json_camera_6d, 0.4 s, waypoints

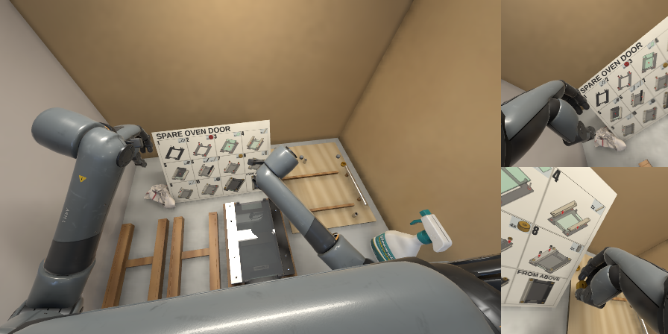R 99 6 743, 1 57 82, 26 -80 55, 14, tips 17 30 123, 25 62 125, 6 61 125, -14 43 56. L -303 -33 543, 0 57 82, 14 81 -57, 35, tips 17 -21 123, 26 -72 125, 6 -73 125, -13 -40 66. Base. Camera 711, 0 -57 -82
{"right": {"position": [0.099, 0.006, 0.743], "rotation": [-0.966, -0.210, 0.151, 0.258, -0.797, 0.545], "gripper": 0.014, "thumb": [0.017, 0.030, 0.123], "index": [0.025, 0.062, 0.125], "middle": [0.006, 0.061, 0.125], "ring": [-0.014, 0.043, 0.056]}, "left": {"position": [-0.303, -0.033, 0.543], "rotation": [0.991, -0.112, 0.079, 0.137, 0.813, -0.565], "gripper": 0.035, "thumb": [0.017, -0.021, 0.123], "index": [0.026, -0.072, 0.125], "middle": [0.006, -0.073, 0.125], "ring": [-0.013, -0.040, 0.066]}, "base": [0.000, 0.000, 0.000]}

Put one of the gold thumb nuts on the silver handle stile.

{"right": {"position": [-0.016, 0.081, 0.691], "rotation": [-0.941, -0.278, 0.193, 0.338, -0.771, 0.539], "gripper": 0.000, "thumb": [0.018, 0.037, 0.122], "index": [0.025, 0.059, 0.124], "middle": [0.006, 0.056, 0.123], "ring": [-0.014, 0.043, 0.056]}, "left": {"position": [-0.302, -0.033, 0.543], "rotation": [0.991, -0.112, 0.079, 0.137, 0.814, -0.564], "gripper": 0.035, "thumb": [0.017, -0.021, 0.123], "index": [0.026, -0.073, 0.124], "middle": [0.006, -0.073, 0.124], "ring": [-0.013, -0.040, 0.066]}, "base": [0.000, 0.000, 0.000]}
